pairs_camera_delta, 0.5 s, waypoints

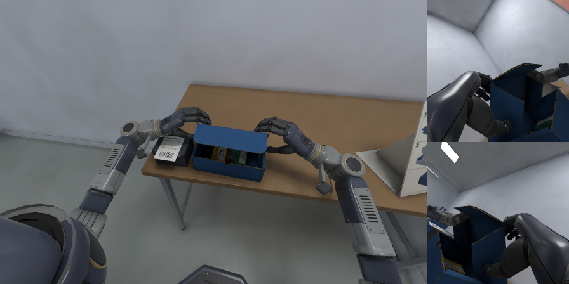R 156 -9 528, -78 -3 62, -38 -76 -52, 65, tips 15 7 125, 21 87 125, 4 86 125, -13 87 122, -27 89 109. L -36 -41 560, 90 24 36, -42 63 65, 59, tips 14 -10 124, 21 -85 126, 4 -82 126, -12 -79 122, -27 -81 109. Base. Head 13 45. Camera 1308, 0 -70 -71

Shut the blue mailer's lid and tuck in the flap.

R: position x=+2 y=+13 z=-4 rotation rx=-15.3 ry=-1.5 rz=-11.0 grip=-1 thumb thumb_x=+1 thumb_y=+1 thumb_z=+0 index index_x=+0 index_y=-2 index_z=+0 middle middle_x=+0 middle_y=+0 middle_z=+0 ring ring_x=+0 ring_y=+0 ring_z=+0 little little_x=+0 little_y=+0 little_z=+0 | L: position x=-7 y=+12 z=-3 rotation rx=-10.9 ry=-2.4 rz=+15.3 grip=-1 thumb thumb_x=+1 thumb_y=+0 thumb_z=+0 index index_x=+0 index_y=+1 index_z=+0 middle middle_x=+0 middle_y=-1 middle_z=+0 ring ring_x=+0 ring_y=+0 ring_z=+0 little little_x=+0 little_y=+0 little_z=+0 | head pan=-0.1 tilt=+0.0
